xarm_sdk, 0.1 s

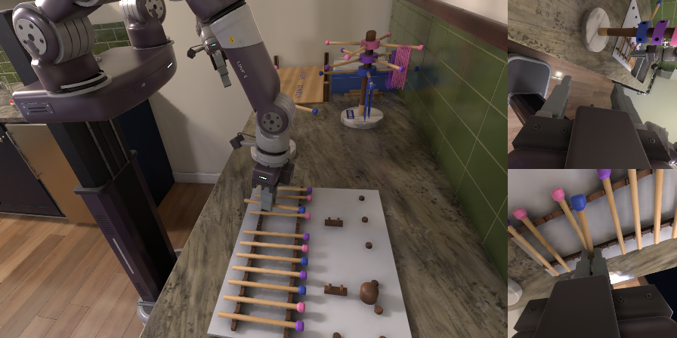R 452 -250 68, -15 1 -99, -26 -97 3, 8. L 258 265 203, 37 -67 -64, 12 -66 75, 66. Base. Camera 537 -739 508, -18 80 -57, 98 14 -11
right.set_servo_cartesian([452.3, -249.8, 68.2, 178.5, 8.5, -15.2])
right.set_gripper_position(70)
left.set_servo_cartesian([257.7, 264.9, 203.4, 130.8, -9.6, 21.1])
left.set_gripper_position(597)
base.move(0.0, 0.0, 0.0)

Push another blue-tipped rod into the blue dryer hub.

right.set_servo_cartesian([437.4, -209.5, 91.1, 178.2, 6.0, -34.5])
right.set_gripper_position(0)
left.set_servo_cartesian([257.4, 265.6, 203.3, 130.8, -9.6, 21.2])
base.move(0.1, 0.1, 0.0)
